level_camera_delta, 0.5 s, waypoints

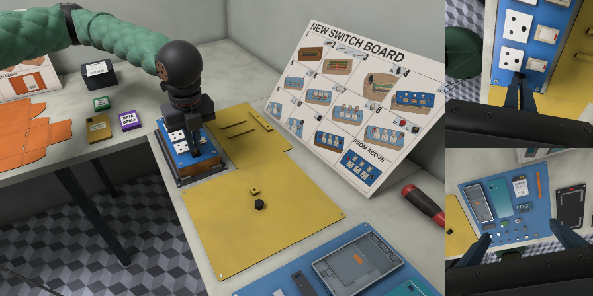R 251 256 38, 0 100 0, 42 0 -91, 110. L -93 411 469, 0 100 0, 91 0 42, 5. Base. Camera 489, -4 67 74, 100 6 0

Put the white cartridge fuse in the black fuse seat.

R500500500500500500500 L500507500500500500495 B500500500
